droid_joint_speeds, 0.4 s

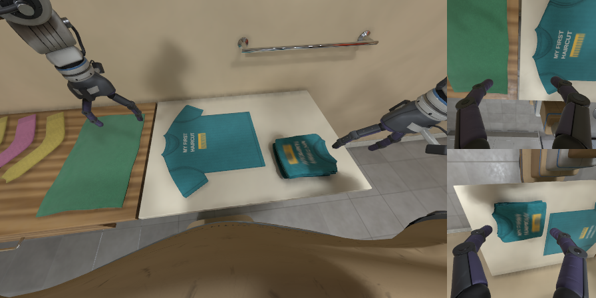R joints -17 101 37 132 -86 21 54, 272 -407 1033, 10 16 -98, 8 98 16, 103, tips 0 -60 146, 0 59 147. L joints 120 25 -120 82 -77 28 -123, 452 275 1035, 0 0 -100, 8 -100 0, 103, tips 0 60 146, 0 -59 147. Torso joints 525. Base. Head -7 57. Camera 88 -10 1380, 53 -6 -84, -12 -99 0

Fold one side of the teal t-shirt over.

[1.32, -0.31, -1.35, -0.17, 0.05, -0.08, -0.33, 0.39, 0.000, 0.020, 0.002, 0.000, -0.032, 0.001, 0.01, -0.01, -0.02, 0.07, 0.06, -0.02, 0.24, 0.39, 0.000, -0.021, 0.000, 0.000, 0.031, 0.000, 0.002, 0.000, 0.000, 0.000, 0.00, 0.00]
